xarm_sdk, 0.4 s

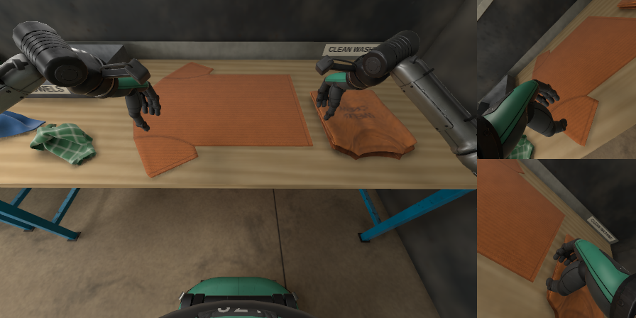R 583 -251 146, 0 -1 -100, 100 0 0, 45, tips 15 19 124, 21 77 125, 4 79 125, -12 78 122, -28 80 109. L 502 224 179, 1 0 -100, -99 11 -1, 44, tips 16 -19 124, 21 -78 125, 4 -79 125, -12 -78 122, -27 -80 109. Base. Head 0 45. Camera 136 0 485, 61 0 -79, 0 -100 0
right.set_servo_cartesian([582.9, -251.4, 145.8, -179.7, 0.4, 90.1])
right.set_gripper_position(396)
right.move_thumb(15.3, 18.7, 124.1)
right.move_index(20.9, 77.5, 125.5)
right.move_middle(4.1, 79.3, 125.1)
right.move_ring(-12.4, 78.0, 121.7)
right.move_little(-27.5, 79.8, 109.5)
left.set_servo_cartesian([501.7, 224.2, 179.5, -179.6, -0.2, -96.4])
left.set_gripper_position(393)
left.move_thumb(15.5, -19.0, 124.1)
left.move_index(20.9, -77.5, 125.5)
left.move_middle(4.1, -79.3, 125.1)
left.move_ring(-12.4, -77.8, 121.7)
left.move_little(-27.4, -79.8, 109.4)
base.move(0.0, 0.0, 0.0)
head.move(0.1, 44.8)

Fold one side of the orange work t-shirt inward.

right.set_servo_cartesian([595.7, -235.4, 79.7, -180.0, 0.4, 90.1])
right.set_gripper_position(397)
right.move_thumb(14.6, 16.8, 124.4)
right.move_index(20.9, 76.8, 125.2)
right.move_middle(4.1, 76.7, 124.9)
right.move_ring(-12.4, 77.7, 121.7)
right.move_little(-27.6, 79.8, 108.5)
left.set_servo_cartesian([487.2, 251.3, 97.2, -179.6, -0.1, -97.5])
left.set_gripper_position(407)
left.move_thumb(14.8, -16.1, 124.5)
left.move_index(20.9, -76.9, 125.2)
left.move_middle(4.1, -77.7, 125.9)
left.move_ring(-12.4, -77.5, 121.6)
left.move_little(-27.4, -79.8, 108.5)
base.move(-0.2, -0.2, 0.0)
